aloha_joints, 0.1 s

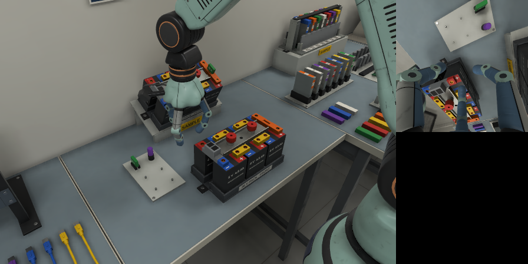R joints -12 17 110 -2 46 72, 430 92 148, 0 0 -100, 52 -85 0, 56, tips 0 -43 147, 28 16 147, -29 16 147. Torso joints 289. Base. Camera -11 444 584, 59 -52 -62, -67 -74 -1
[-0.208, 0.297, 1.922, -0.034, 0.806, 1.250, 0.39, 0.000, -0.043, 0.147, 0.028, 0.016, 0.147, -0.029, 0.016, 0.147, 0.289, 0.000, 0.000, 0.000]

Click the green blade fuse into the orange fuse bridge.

[-0.227, 0.340, 1.872, -0.036, 0.814, 1.349, 0.24, 0.000, -0.031, 0.147, 0.018, 0.010, 0.147, -0.018, 0.010, 0.147, 0.289, 0.000, 0.000, 0.000]
